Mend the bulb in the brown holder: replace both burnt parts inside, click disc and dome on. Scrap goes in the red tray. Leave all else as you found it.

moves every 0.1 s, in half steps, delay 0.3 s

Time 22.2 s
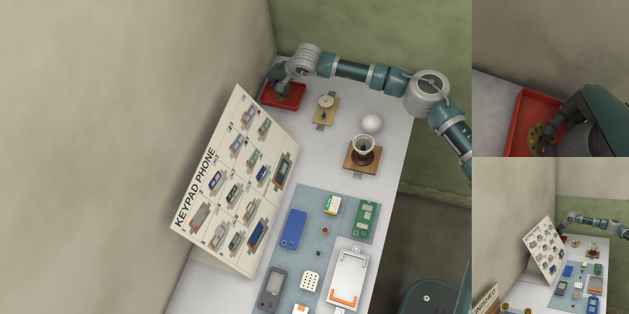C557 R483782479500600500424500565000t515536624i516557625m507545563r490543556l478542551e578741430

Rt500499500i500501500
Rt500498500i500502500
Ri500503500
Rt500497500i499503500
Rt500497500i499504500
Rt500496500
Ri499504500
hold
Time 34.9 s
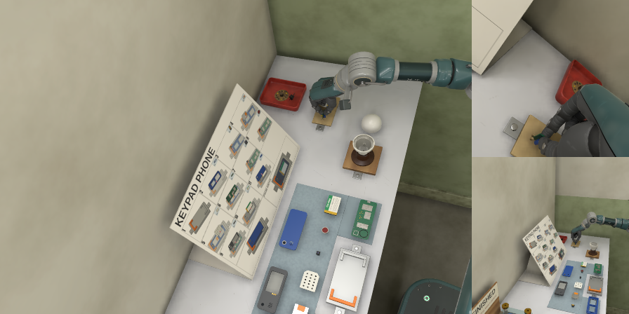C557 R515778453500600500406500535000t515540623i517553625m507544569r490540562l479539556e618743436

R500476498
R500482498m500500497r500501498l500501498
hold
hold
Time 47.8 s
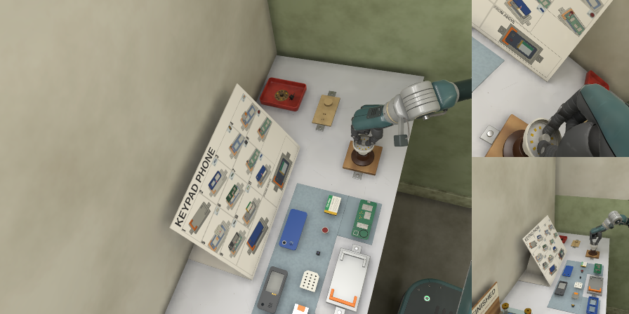C557 R538764414495600500407496535000t515536623i516557626m507545563r490542556l478542551e637744432

hold
hold
hold
Rt501510497i502490496
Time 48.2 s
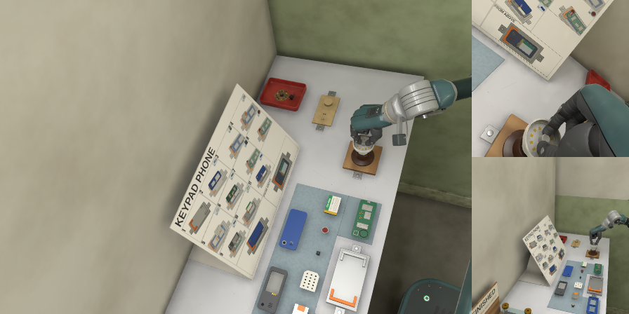C557 R538764414497600500407497535001t515535624i516556626m507545563r490542556l478542551e636744432

Rt500503499i500496499
Rt500499500i500501500
Rt500499500i500501500
Rt500498500i500502500
Rt500498500i500502500
Rt500498500
Rt500499500i499502500m500500501r500500501l500500501
R500496496i499503499m500499505r500500503l500498504
R500486496m500499504r500499504l500499503
R502472500t500498501i500503500m499499507r500498507l501498505
R507456513500502500500t500492500i500508500m499500504l500500503
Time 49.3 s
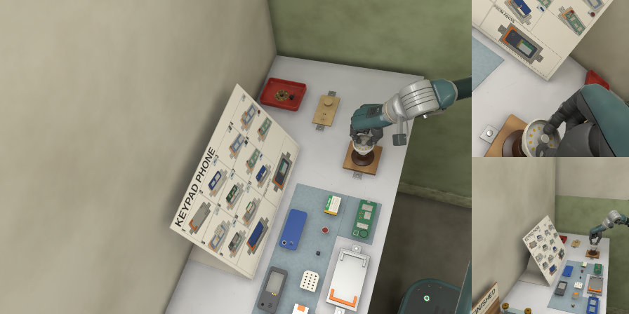C557 R538763414496600500407497536006t515531624i515561626m507545563r490542557l478542551e636744432

R514450529500506498500t500487500i500513500m500501504r500500503l500500503
R522472556500510498500t500484500i500516500m500500502r500500502l500500502
R531502578500514496500t500482500i500517500m500500502r500500502
R538520591500518496500t500487500i500513500m500499503
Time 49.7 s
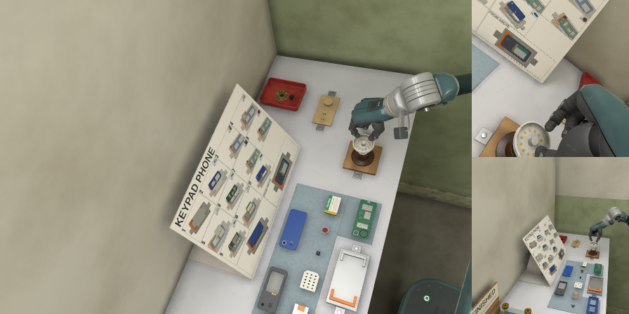C557 R539757416496600500407497536013t515527624i516567625m506544570r490540564l478540556e635742432

R536526587500518496500l501500501
R527542566502514498500
R517554543502508498500
R511552521l500499501
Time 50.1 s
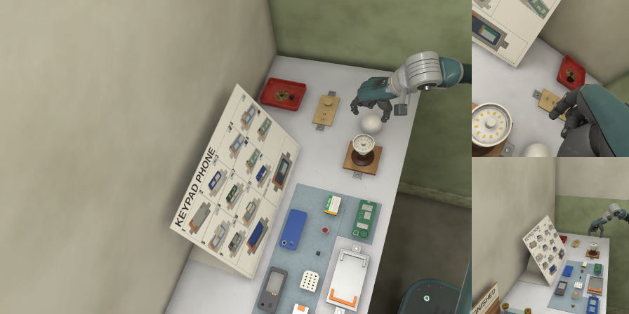C557 R545757433499600500411499546042t515508624i515586625m506543573r490540565l478540558e640745431

R504538506
R500520498
hold
hold
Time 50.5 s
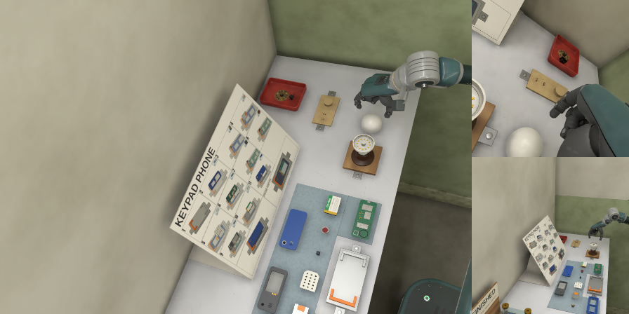C557 R548767441500600500414500551044t515506624i515587625m506543574r490540566l479539559e646749428

hold
R502510496
R500526496
R500542496
R500550496
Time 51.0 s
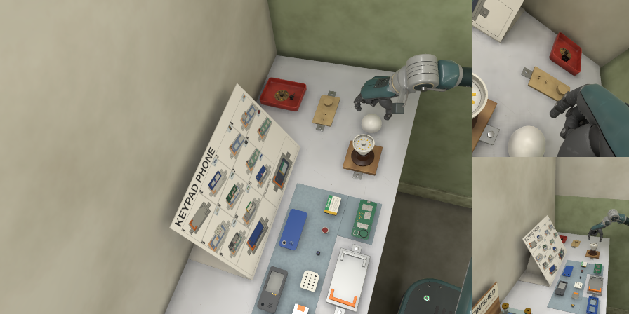C557 R548769441500600500414500550044t515506624i515587625m506543574r490540566l478539559e647749428

R502544498
R500532498t500503500i500496500
R500518498t500509500i500491500
Rt500512500i500487500
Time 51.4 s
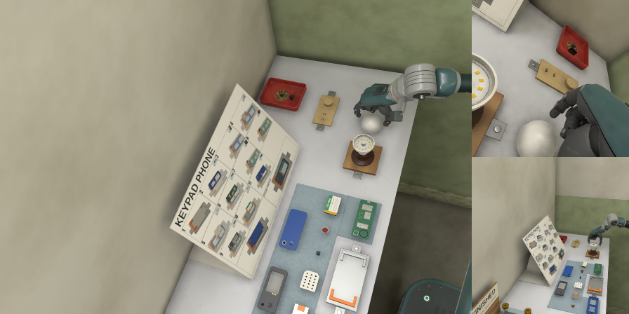C557 R548778441500600500414500550044t515506624i515588625m506543574r490540566l478539559e649750427

R500502498t500502500i500497500
R500500498t500506500i500493500m500500498r500500499l500500499
Rt501513499i501487499m500500497r500500497l501500497
Rt501517498i501484498m500500497
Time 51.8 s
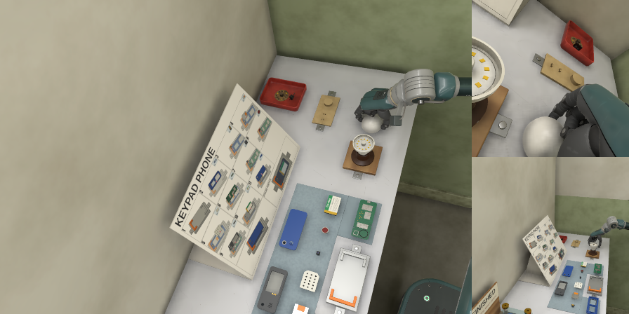C557 R548782441500600500414500550034t515512624i515580625m506543574r490540566l478539559e650750426

Rm500500497r500500497l501501497
Rt502519497i502482497m500500497r500500497l501501497
Rm500500497
Rt501518497m500500497r500500497l500500498
R500498498
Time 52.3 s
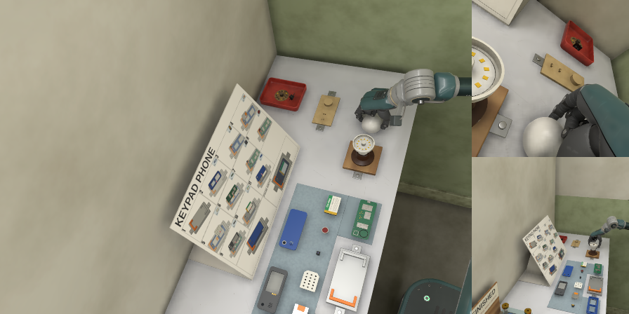C557 R548782441500600500414500550032t515514624i515579625m506543571r490540563l479539556e650750426

R500486496m500500497r500501497l500500498
R500470496
R500446498
R500424496m500501498r499501498l500501499
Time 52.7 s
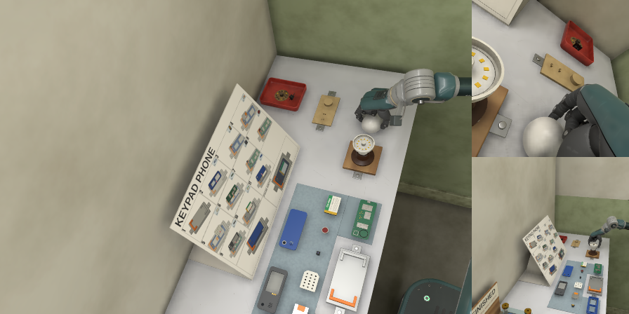C557 R548781441500600500414500550031t515515624i515579625m506543567r490540559l479540553e650750426

R495412484
R490410467500498500500
R480428442500490500500
R474448420500484500500m500501499r500501499l500501499
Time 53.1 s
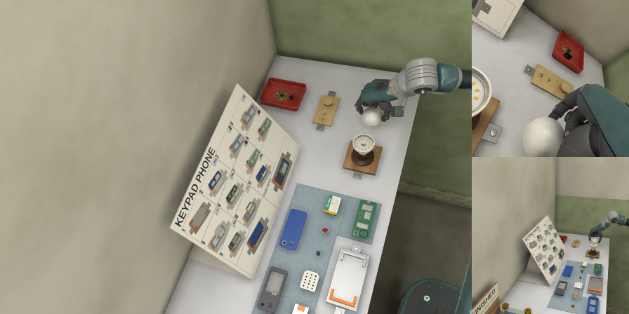C557 R548769441500600500414500551032t515515624i515579625m506544564r490542557l479540552e648749428

R466466407500482500500e459472511
R466476409500484500500e459470511
R473492424500486500500e470474506
R482510443498490500500
